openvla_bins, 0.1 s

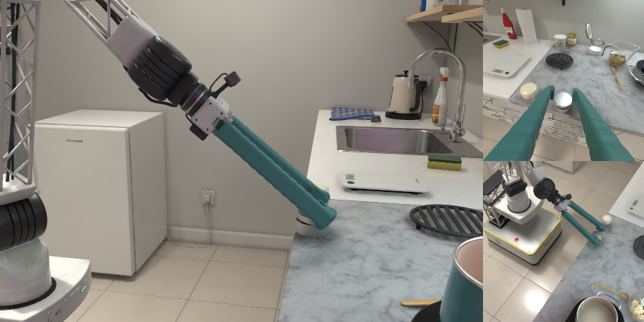R 155 90 955, 75 64 17, -3 29 -96, 67. Camera 374, 1 -97 -24

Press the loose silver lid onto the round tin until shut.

127 128 128 128 128 128 75
